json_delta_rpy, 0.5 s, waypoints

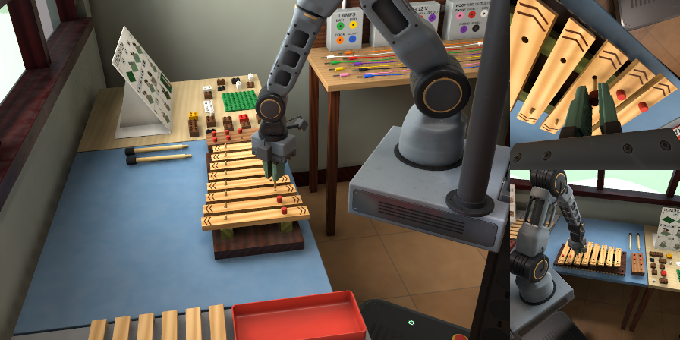R 396 130 124, 0 -1 -100, -100 10 0, 12. Base. Camera -151 1102 805, 45 -73 -52, -86 -50 -5

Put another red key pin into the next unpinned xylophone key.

{"arm": {"position": {"x": 1.0, "y": -0.1, "z": -18.6}, "grip": 0.00}, "base": {"forward": -0.1, "left": 0.0, "turn_left": 0.0}}
